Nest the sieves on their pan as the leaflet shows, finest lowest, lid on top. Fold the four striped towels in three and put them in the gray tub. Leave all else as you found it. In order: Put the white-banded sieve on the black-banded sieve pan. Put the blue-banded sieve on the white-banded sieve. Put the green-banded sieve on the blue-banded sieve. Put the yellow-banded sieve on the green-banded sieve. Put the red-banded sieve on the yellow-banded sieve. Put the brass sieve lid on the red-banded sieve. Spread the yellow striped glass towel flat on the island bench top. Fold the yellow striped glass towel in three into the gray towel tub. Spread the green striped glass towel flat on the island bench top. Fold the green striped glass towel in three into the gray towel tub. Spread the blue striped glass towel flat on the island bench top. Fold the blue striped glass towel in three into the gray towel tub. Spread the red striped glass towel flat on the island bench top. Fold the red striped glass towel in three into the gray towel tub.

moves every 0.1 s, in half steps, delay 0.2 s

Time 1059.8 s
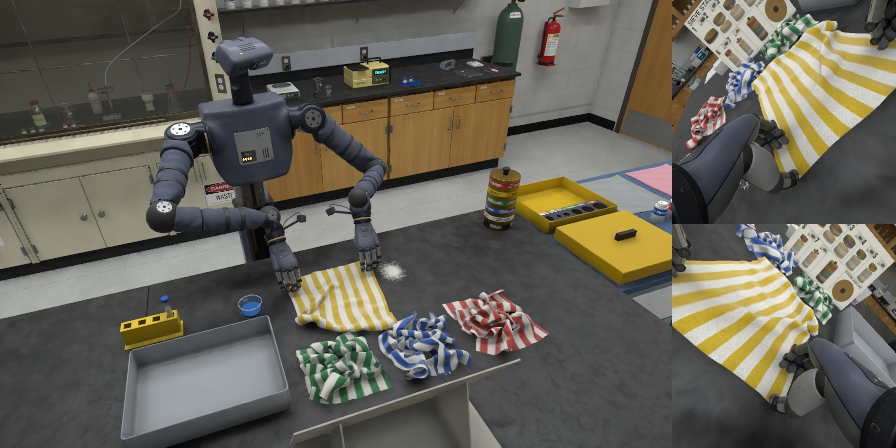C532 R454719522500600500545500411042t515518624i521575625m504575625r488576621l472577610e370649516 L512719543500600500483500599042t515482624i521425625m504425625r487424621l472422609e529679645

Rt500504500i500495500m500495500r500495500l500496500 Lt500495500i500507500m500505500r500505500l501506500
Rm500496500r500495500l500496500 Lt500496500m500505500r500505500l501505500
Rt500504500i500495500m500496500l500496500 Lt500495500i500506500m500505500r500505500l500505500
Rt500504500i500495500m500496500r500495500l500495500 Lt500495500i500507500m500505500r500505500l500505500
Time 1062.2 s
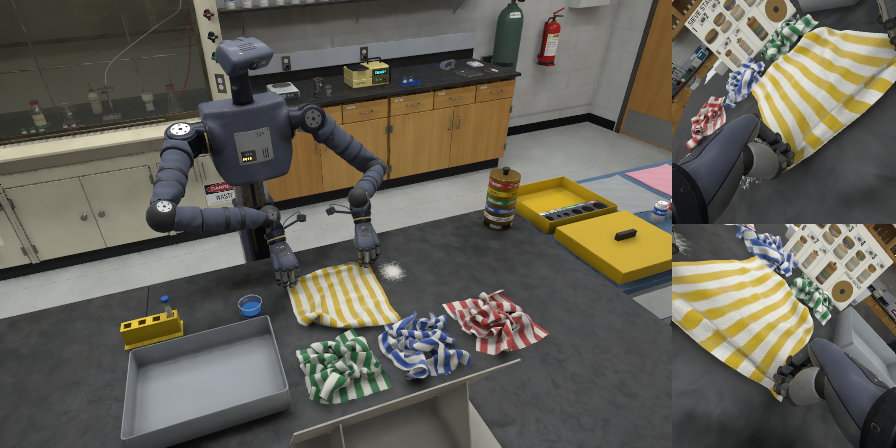C532 R455718522501600500545499411000t514537625i522550625m504552626r488547622l472549609e370649516 L512719544500600500483500599000t516459624i522452625m506447625r487453622l473451609e529679645

Ri496474486 L500506500
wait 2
R498502500 L500498500
R496492500 L500488500
R496472500 L500468498
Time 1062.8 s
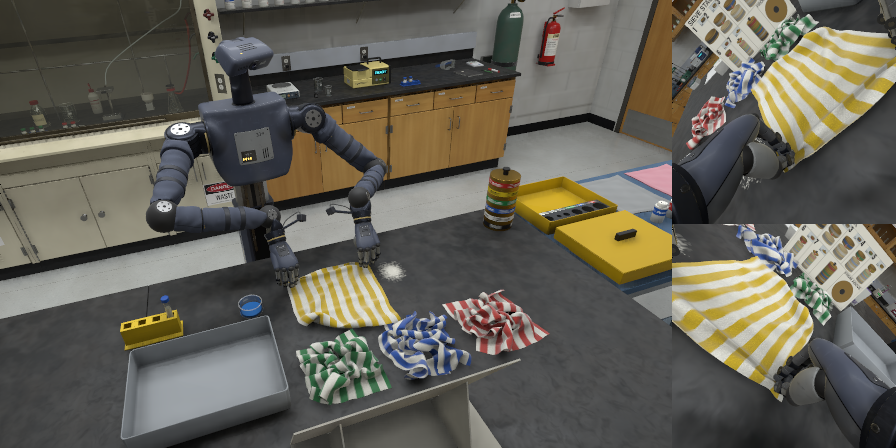C532 R455718522501600500545499411000t514537625i522550625m504553626r488547622l472549609e370649516 L512719544500600500483500599000t517459624i522452625m508447626r487453622l473451609e529679645

R498452502500500502500 L498450498500502502500
R498442504 L498440500
R498438504 L498438504500500500500
R496440504 L498438504
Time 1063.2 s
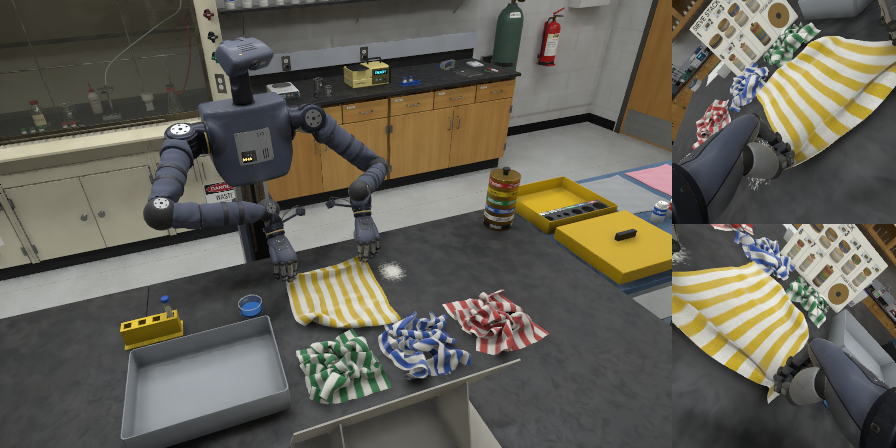C532 R454711522500600500545500411000t514538625i522549625m504553626r488547622l472549609e369646515 L512711543499600500484499599000t516458624i522452625m509446626r487453622l473451609e531677643

R496444504 L498444502
R498456504e498484496 L498458500
R500472504 L498472500
R500488502 L500486502
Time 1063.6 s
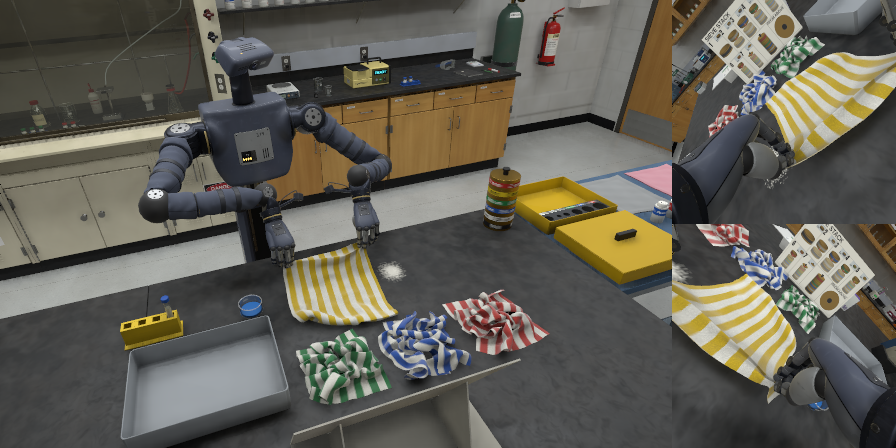C532 R453698523500600500545500411000t514538625i522549625m504553626r488547622l472549609e369639513 L511698544500600500484500599000t516458624i522452625m509446626r487453622l473451609e534674641

R500496500
hold
hold
hold
R500488502 L498488500e506490496
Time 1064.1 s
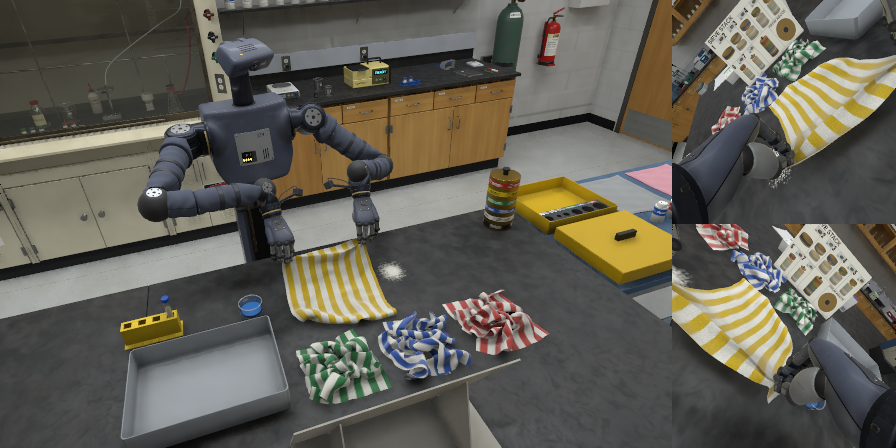C532 R453695524499600500545500411000t514538625i522549625m504553626r488547622l472549609e368638513 L511695544500600500484500599000t516458624i522452625m509446626r487453622l473451609e535673639

R498472504 L498472502
R498448506498500498500 L498448506498500500500
R495426508 L495428508496500500500
R493416510498500498500 L493416508496500498500
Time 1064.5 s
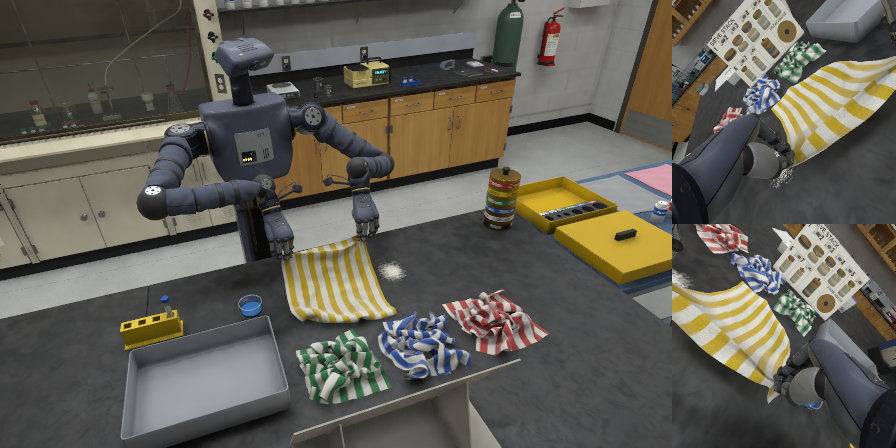C532 R453691524500600500545500411000t514538625i522549625m504553626r488547622l472549609e368636512 L511691544499600500484500599000t516458624i522452625m509446626r487453622l473451609e536672638

R493412510496500498500 L493412508496500498500
R495410510496500500500 L493412508496500500500
R495412512496500500500 L493412510496500500500
R493412516496500498500 L493412514496500500500
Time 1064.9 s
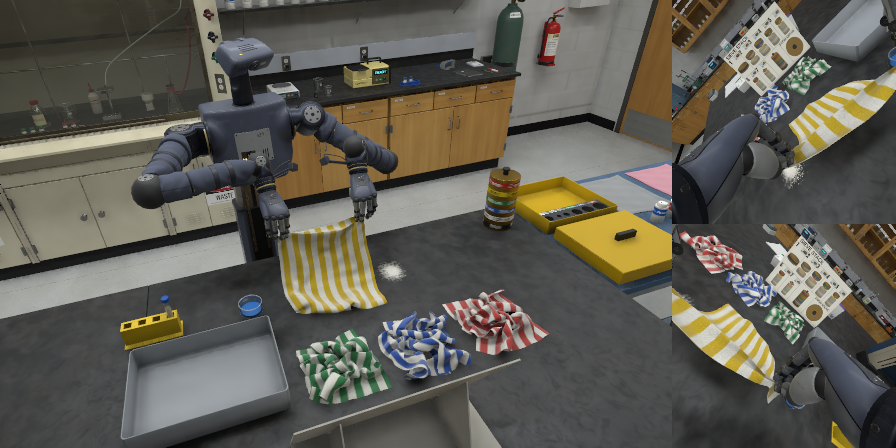C532 R452672526502600497545497411000t514538625i522549625m504553626r488547622l472549609e368627511 L510672546501600497483503599000t516458624i522452625m509446626r487453622l473451609e539666633

R493412520496500498500 L493412516496500500500e520450469
R490414521e501428508 L493414520e531426484
R490414521498500500500e493408516 L492414521498500498500e534410499
R490416521496500498500e491410519 L492416521496500500500e528412502
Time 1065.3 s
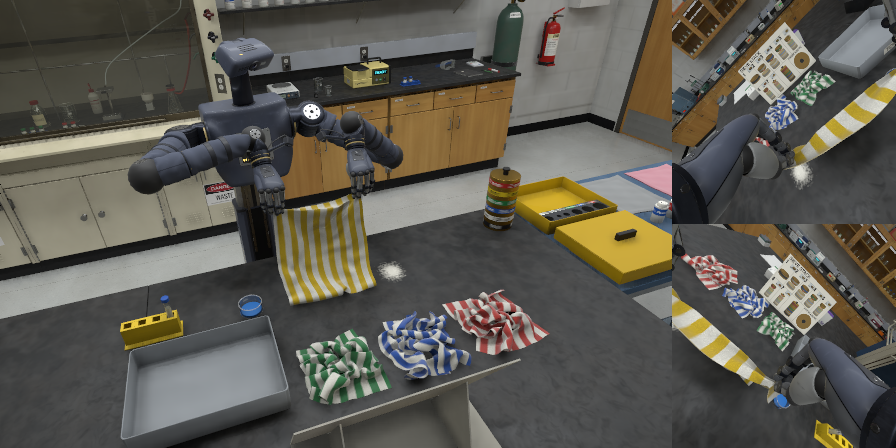C532 R451655529503600494545494411000t514538625i522549625m504553626r488547622l472549609e369616512 L508655548501600494483507598000t516458624i522452625m509446626r487453622l473451609e543658626

R490422521496500498500e493432520 L493424520496500500500e518426501
R493442516e493446518 L495442514e512450499
R497464508e491454517 L496464506e506466500
R498484502500500500500e493472512 L498484502
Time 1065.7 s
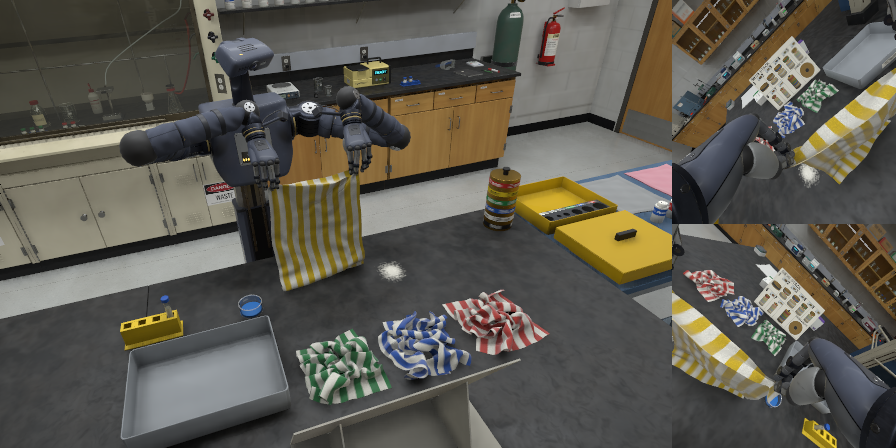C532 R448635534504600492545491411000t514538625i522549625m504553626r488547622l472549609e367597515 L507635553502600491483509598000t516458624i522452625m509446626r487453622l473451609e549640625

hold
L500500500498500500500
hold
hold
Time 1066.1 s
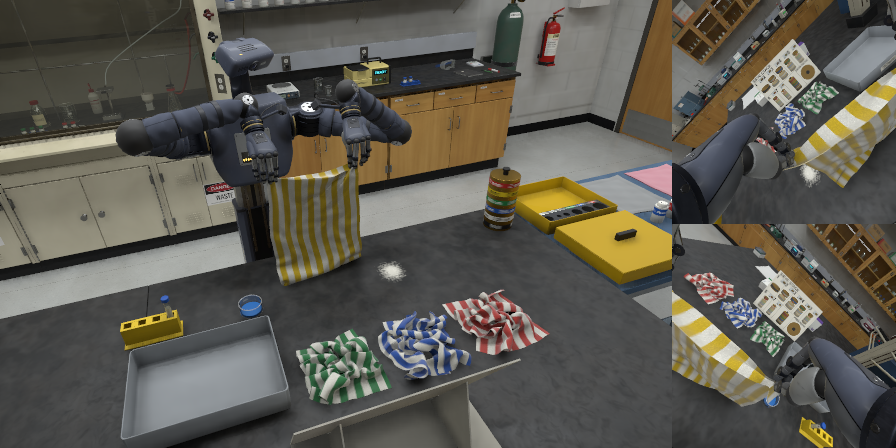C532 R448632535504600492545491411000t514538625i522549625m504553626r488547622l472549609e366591518 L506632554502600491484509598000t516458624i522452625m509446626r487453622l473451609e550635625

hold
hold
hold
hold
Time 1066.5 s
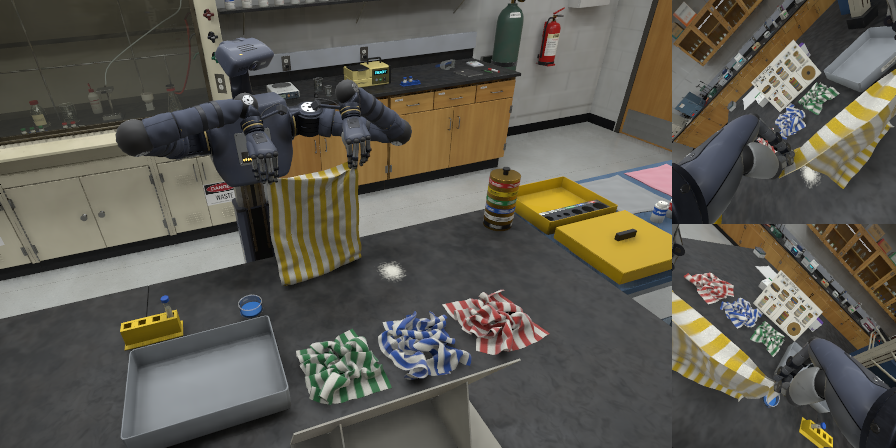C532 R448632535504600492545491411000t514538625i522549625m504553626r488547622l472549609e366591518 L506632554502599490483510598000t516458624i522452625m509446626r487453622l473451609e550635625

hold
hold
hold
hold
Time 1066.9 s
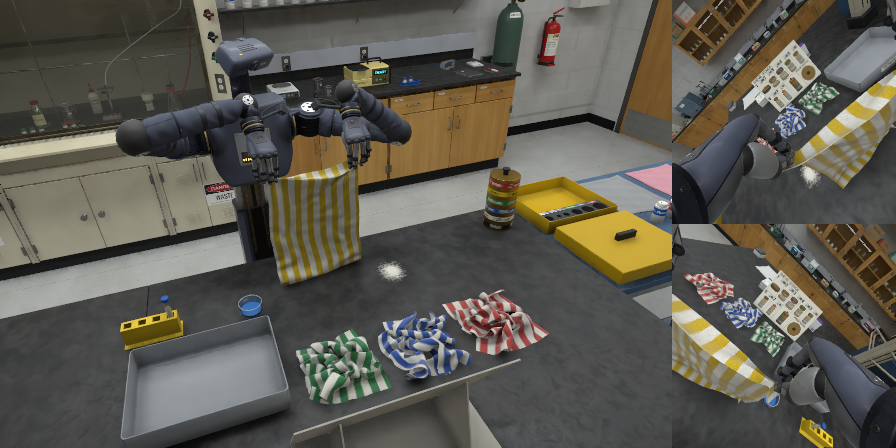C532 R448632535504600492545491411000t514538625i522549625m504553626r488547622l472549609e366591518 L506632554502599490483510598000t516458624i522452625m509446626r487453622l473451609e550635625

hold
hold
hold
hold
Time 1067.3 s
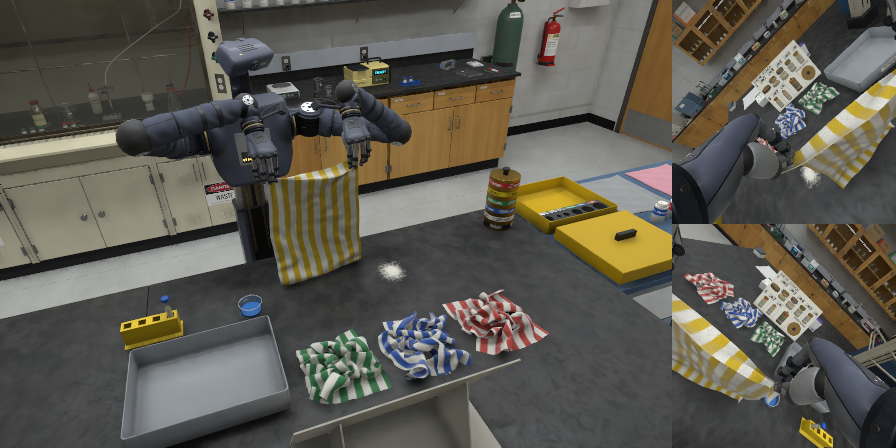C532 R448632535504600492545491411000t514538625i522549625m504553626r488547622l472549609e366591518 L506632554502599490483510598000t516458624i522452625m509446626r487453622l473451609e550635625

hold
hold
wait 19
R500492502 L500490502
R498480506 L500480506e504478504
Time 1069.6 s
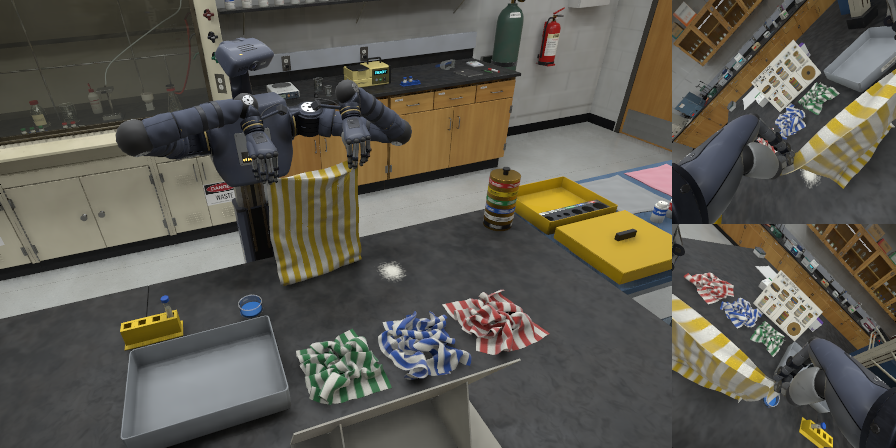C532 R448632535504600492545491411000t514538625i522549625m504553626r488547622l472549609e366591518 L506632554502599490483510598000t516458624i522452625m509446626r487453622l473451609e550635625

R497464512 L497466512e506466506
R495452518 L495452516500500502500e506456506
R495446518498498500500e490452525 L495444518e504446506
R495448518e486448529 L495448516e501448508
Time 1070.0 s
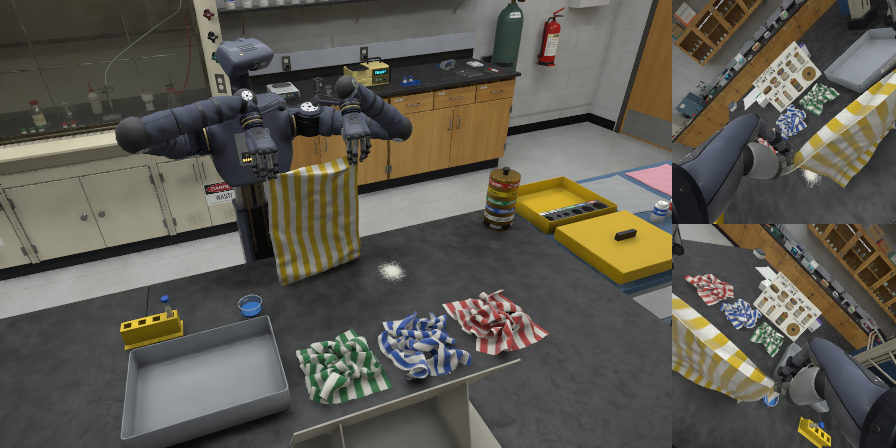C532 R448629535504600492545491411000t514538625i522549625m504553626r488547622l472549609e366589519 L506629555502600490483510598000t516458624i522452625m509446626r487453622l473451609e550631626

R495460514 L497460512e500464504
R495476508 L497474508
R500488500 L500488502
hold
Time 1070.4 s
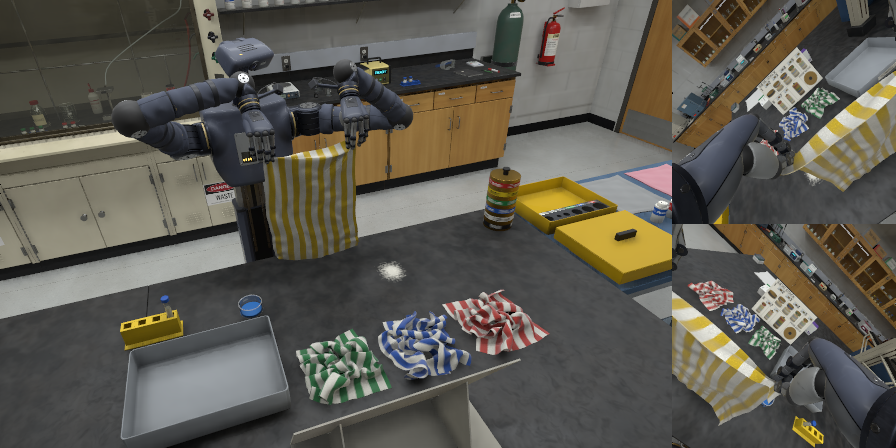C532 R447617540505599491545489412000t514538625i522549625m504553626r488547622l472549609e364580524 L505617558501599490483510598000t516458624i522452625m509446626r487453622l473451609e551621627

R500500500
hold
R498500502
hold
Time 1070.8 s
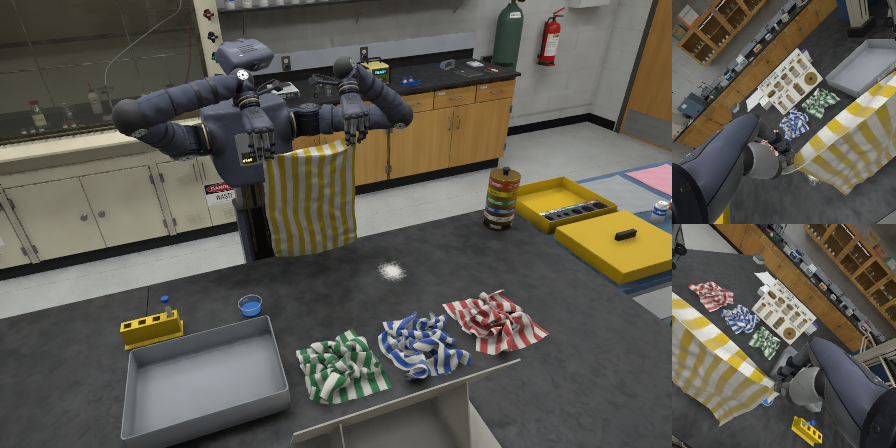C532 R447616539505599491545490411000t514538625i522549625m504553626r488547622l472549609e364580524 L505616559501600490483510598000t516458624i522452625m509446626r487453622l473451609e551620627

hold
hold
hold
hold
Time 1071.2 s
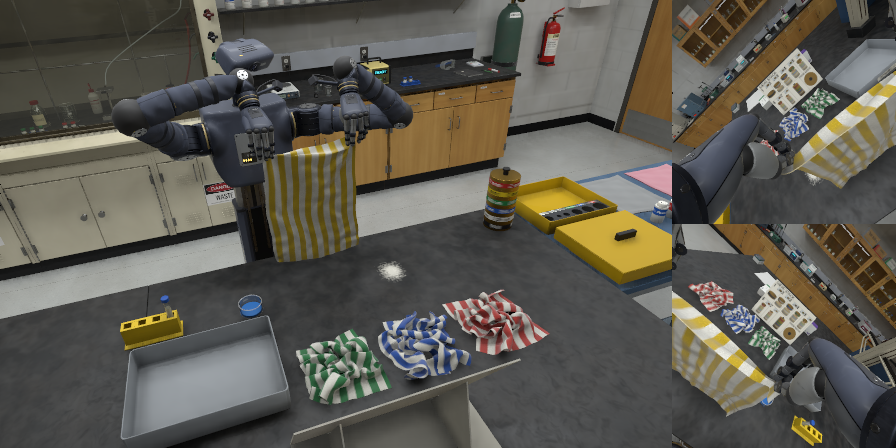C532 R447616540505599491545490411000t514538625i522549625m504553626r488547622l472549609e364580524 L505616559501599490483510598000t516458624i522452625m509446626r487453622l473451609e551620627

hold
hold
hold
hold
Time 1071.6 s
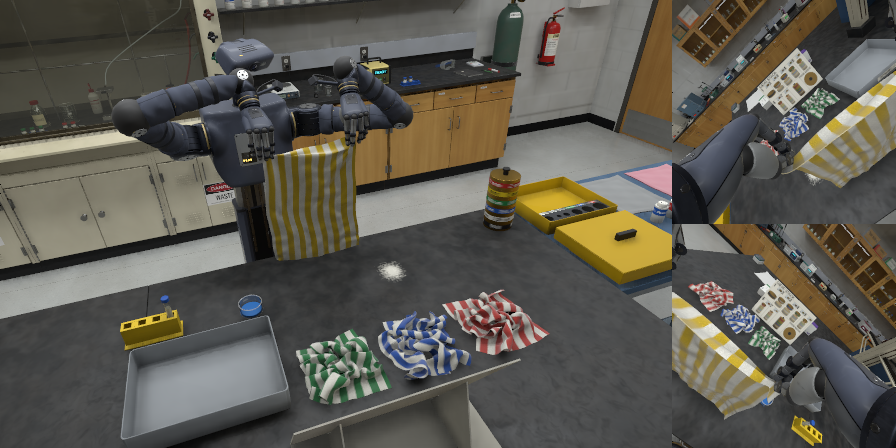C532 R447616540505599491545490411000t514538625i522549625m504553626r488547622l472549609e364580524 L505616559501599490483510598000t516458624i522452625m509446626r487453622l473451609e551620627

hold
hold
hold
hold
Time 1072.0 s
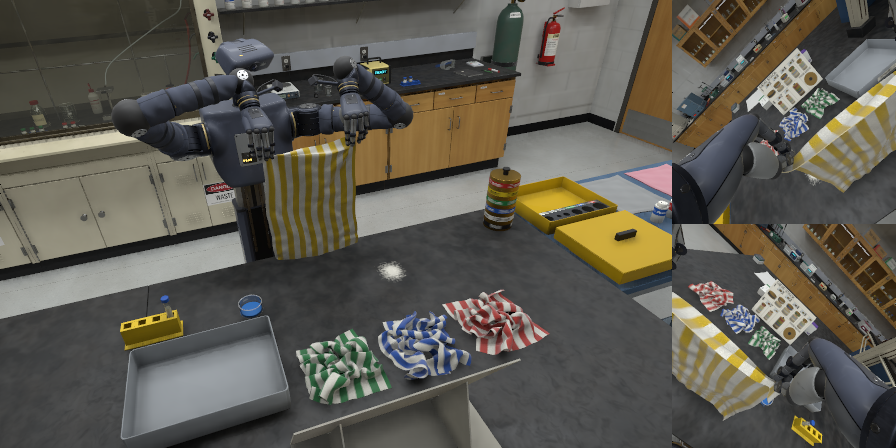C532 R447616540505599491545490411000t514538625i522549625m504553626r488547622l472549609e364580524 L505616559501599490483510598000t516458624i522452625m509446626r487453622l473451609e551620627

hold
hold
hold
hold
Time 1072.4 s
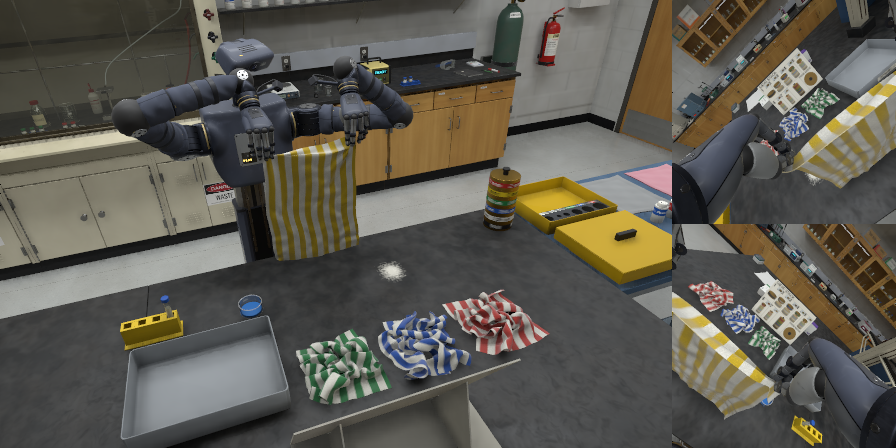C532 R447616540505599491545490411000t514538625i522549625m504553626r488547622l472549609e364580524 L505616559501599490483510598000t516458624i522452625m509446626r487453622l473451609e551620627

hold
hold
hold
hold
hold
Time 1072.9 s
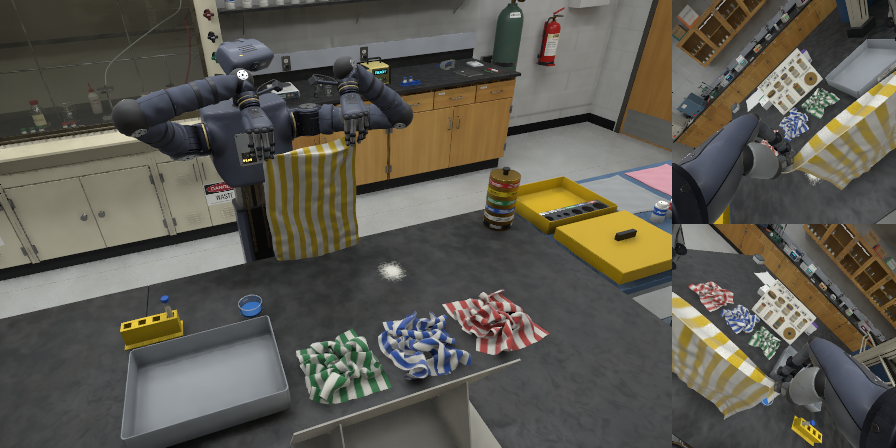C532 R447616540505599491545490411000t514538625i522549625m504553626r488547622l472549609e364580524 L505616559501599490483510598000t516458624i522452625m509446626r487453622l473451609e551620627

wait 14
R500508498 L500508500
R500520498 L500520498
R500536496 L500538496
R501550492500502500500 L500550494
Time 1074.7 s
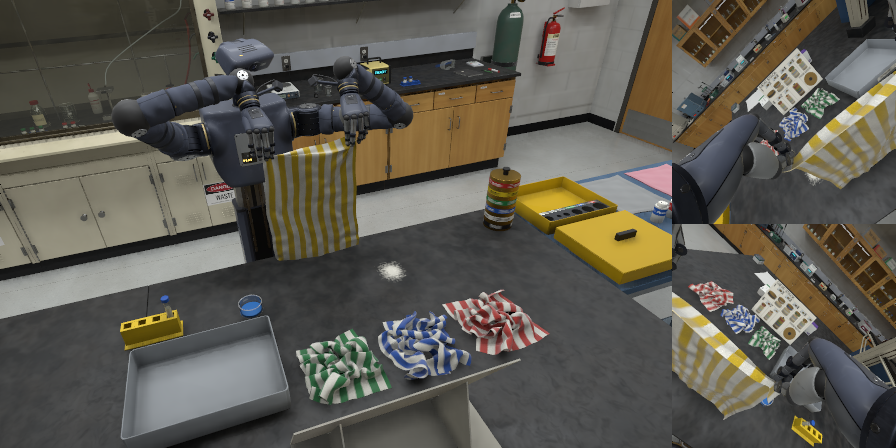C532 R447616539505599491545490411000t514538625i522549625m504553626r488547622l472549609e364580524 L505616559501600490484510598000t516458624i522452625m509446626r487453622l473451609e551620627

R501558490 L501558490
R503558486 L503558486
R508554475 L508554475
R511548465 L511548465
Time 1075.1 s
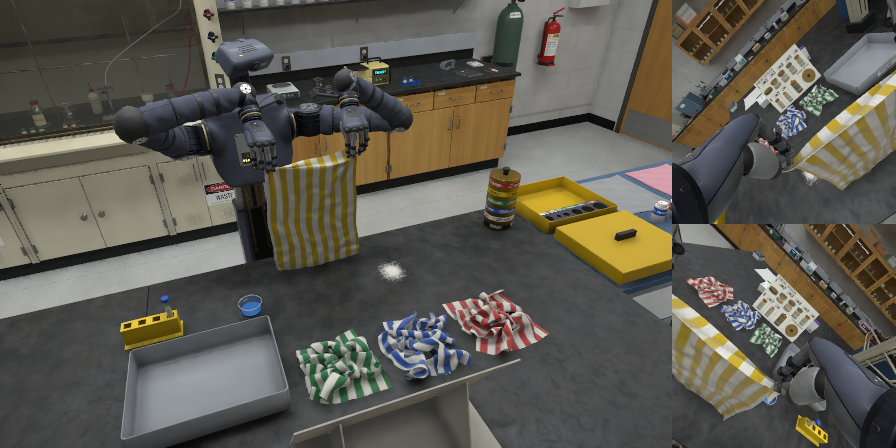C532 R447627538504599491545490411000t514538625i522549625m504553626r488547622l472549609e365585521 L505627557501600490484510598000t516458624i522452625m509446626r487453622l473451609e551625631

R513546459 L513546459
R513544457 L513544457
R513544457 L515542457m496516492
R513542457e495524490 L515542459
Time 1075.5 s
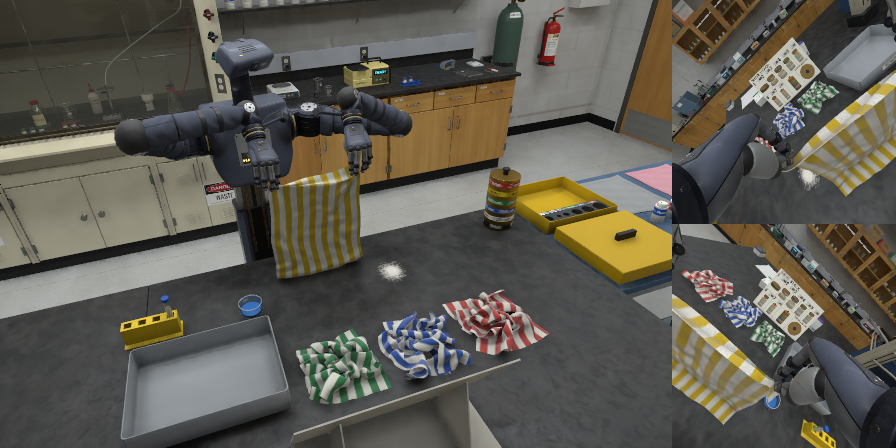C532 R449638531504599491545490411000t514538625i522549625m504553626r488547622l472549609e365592518 L507638550501600490484510598000t516458624i522452625m509446626r487453622l473451609e551630632

R513542459 L513544459
R513544459 L513544459
R513544457 L515544459
R513542457 L515542457
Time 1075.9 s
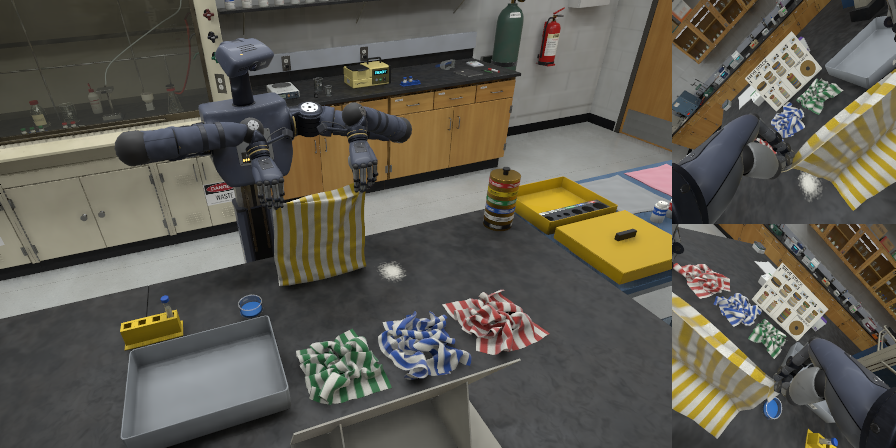C532 R452647521504599491545490411000t514538625i522549625m504553626r488547622l472549609e364598515 L511648541501600490483510598000t514457624i522453625m507445626r487453622l473451609e550635629

R513542457 L513544457
R513544459 L513542459
R513544459 L513542459
R513544459 L513542459
